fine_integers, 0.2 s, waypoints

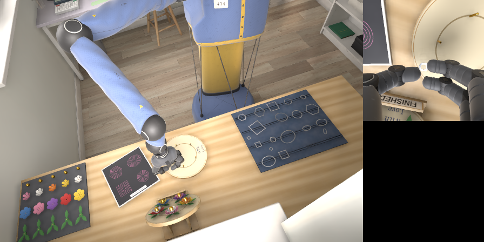R 796 -384 834, -2 2 -100, -44 90 3, 6, tips 0 -16 159, 15 14 160, -15 9 159. Base. Camera 1193 -225 1848, -53 -7 -84, 7 99 -13
79626,-38441,83428,7079,-30474,-409,562,0,-1617,15858,1517,1441,16015,-1517,949,15888,0,0,0

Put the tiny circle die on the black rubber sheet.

80373,-44107,83182,7313,-30432,-287,318,0,-1520,15802,1517,1287,15925,-1517,943,15877,7,20,3
